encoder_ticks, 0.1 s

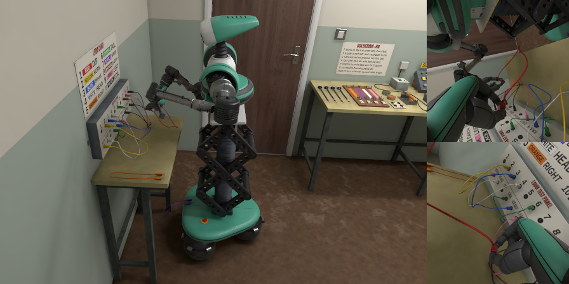R joints 24 22 -36 135 28 -93 12, 372 -16 968, 5 1 -100, 73 68 4, 0, tips 16 35 124, 17 56 125, 6 45 62, -10 43 56, -22 42 51. L joints 79 103 -71 130 141 -59 -136, 363 231 1089, 68 -41 -61, 61 77 17, 0, tips 16 -38 124, 16 -58 126, 6 -45 63, -10 -43 56, -22 -42 51. Torso joints 291. Base. Camera 35 1625 1768, 1 -85 -52, -100 -3 4
2322,2300,1643,3581,2368,985,2179,0,16,35,124,17,56,125,6,45,62,-10,43,56,-22,42,51,2942,3219,1243,3533,3653,1379,500,0,16,-38,124,16,-58,126,6,-45,63,-10,-43,56,-22,-42,51,291,0,0,2048

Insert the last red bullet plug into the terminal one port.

2362,2303,1599,3587,2359,992,2122,0,21,61,113,21,31,113,6,45,63,-11,43,56,-22,42,51,2908,3250,1157,3555,3631,1469,460,0,19,-66,111,22,-28,111,6,-45,63,-11,-43,56,-22,-42,51,291,0,0,2048
